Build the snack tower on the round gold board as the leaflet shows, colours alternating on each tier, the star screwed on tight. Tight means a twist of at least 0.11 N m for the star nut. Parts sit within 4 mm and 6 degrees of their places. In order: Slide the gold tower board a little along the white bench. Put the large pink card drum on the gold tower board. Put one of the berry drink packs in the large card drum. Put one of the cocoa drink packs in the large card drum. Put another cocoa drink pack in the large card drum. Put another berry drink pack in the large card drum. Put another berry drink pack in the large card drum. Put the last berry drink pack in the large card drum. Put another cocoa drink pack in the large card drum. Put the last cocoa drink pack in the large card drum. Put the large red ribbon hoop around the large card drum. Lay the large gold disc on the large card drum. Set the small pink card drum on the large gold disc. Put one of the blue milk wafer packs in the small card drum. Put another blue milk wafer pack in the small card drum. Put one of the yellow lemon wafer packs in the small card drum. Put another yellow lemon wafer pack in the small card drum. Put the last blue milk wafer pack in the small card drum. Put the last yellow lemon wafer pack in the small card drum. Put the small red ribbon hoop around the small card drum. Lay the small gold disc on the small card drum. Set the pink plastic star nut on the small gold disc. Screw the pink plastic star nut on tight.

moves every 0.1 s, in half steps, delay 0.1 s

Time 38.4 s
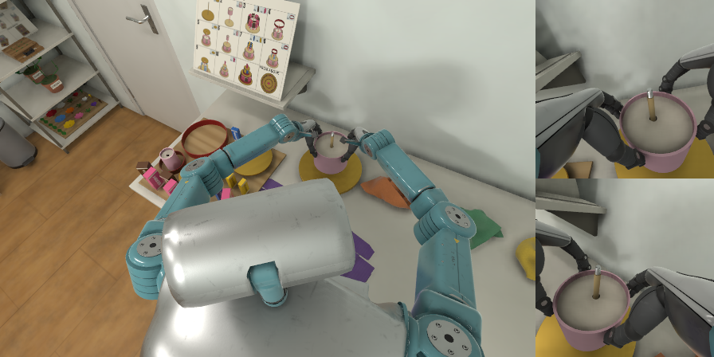C556 R542713418459590514537502593076t513500624i520594625m504590625e574663318 L518713426539591488476497403076t512499624i520406625m504410625e433664365

R493540502 L507542495t504490501i501508501
R493532502 L507532498t504494500i501506500m500499500
R493522499 L507522498t504497500i501504500
R494512501 L508512496t504498500m500498500
R493504502 Lt505498501i501503501
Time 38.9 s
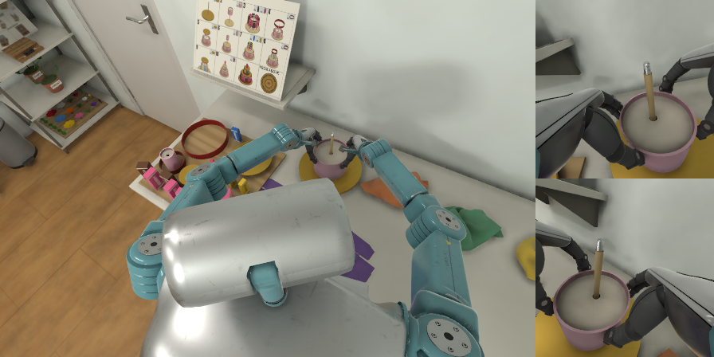C556 R542722418459590514538502593077t513501624i520594625m504590625e571667318 L518722426539591488476497403075t512499624i520406625m504411625e436668363

L505500497m500498500
Lt504498501i501502501
hold
R497498500t502501500i501498500 L504500498t503498500i500502500
R505498497t501500500i500499500 L494498501t501500500i500501500m500501500
R515492494t500499500i500501500m500501500 L483490504t500501500i500499500m500499500
R520472491t499498500i500502500m500502500 L479468506t500502500i500498500
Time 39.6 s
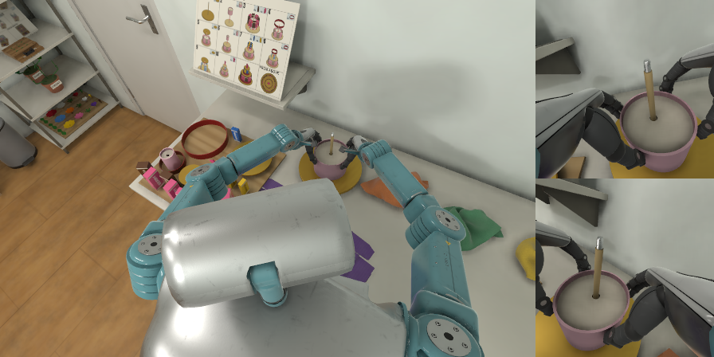C556 R542722418459590515537502593077t513500624i520594625m504590625e571667318 L517722426540591488476498403077t512499624i520406625m504409625e435668363

R523454485t500498500m500504500 L481450507t500503500i500497500m500495500
R532446461500498500500t501499500i501501500m500504500 L486448504t501502500i500499500
R541446435500494500500e586486446 L490460502t502501500i501500500
R546450419500492500500t502500500i501499500e592484433 L496478502
R547452415500492500500i500499500 Lt502500500
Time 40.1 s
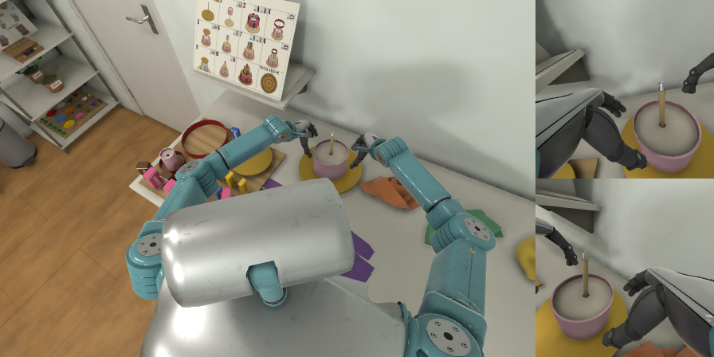C556 R550711409459590514536501593082t514498624i521596625m504595625e585665310 L513712427540591488476498403083t513502624i521404625m504405625e430665365

R547456412500492500500i500499500
R548456410498492499500i500500501
R548456410497492500500
R548456410499492502500
R547456412499492502500
